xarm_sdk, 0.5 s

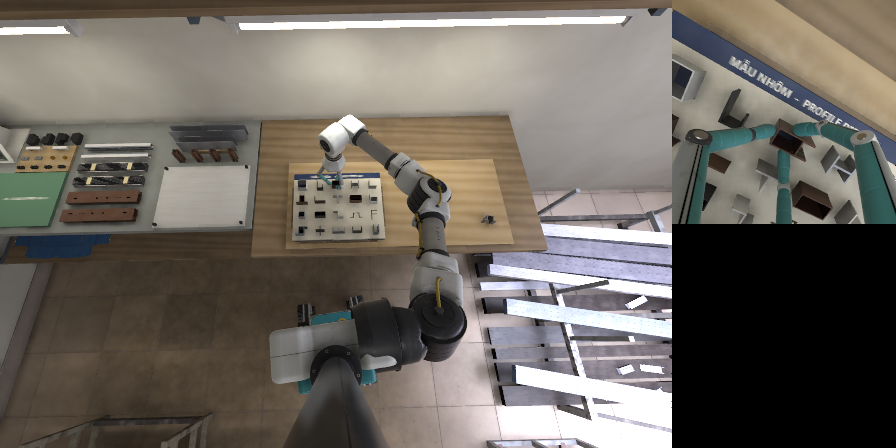R 626 -90 901, 0 -2 -100, -11 -99 2, 25, tips 0 -18 199, 16 9 199, -17 9 199. Base. Camera 35 -14 1975, 36 -5 -93, -14 -99 0
arm.set_servo_cartesian([625.6, -90.3, 900.6, 179.1, -0.1, -6.5])
arm.set_gripper_position(119)
arm.move_thumb(0.0, -18.2, 199.1)
arm.move_index(16.4, 9.1, 199.5)
arm.move_middle(-16.6, 9.3, 199.3)
base.move(0.0, 0.0, 0.0)

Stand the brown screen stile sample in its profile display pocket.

arm.set_servo_cartesian([625.8, -90.2, 893.4, 179.1, -0.1, -6.5])
arm.set_gripper_position(133)
arm.move_thumb(0.0, -20.3, 199.2)
arm.move_index(17.7, 10.3, 199.4)
arm.move_middle(-17.8, 10.3, 199.3)
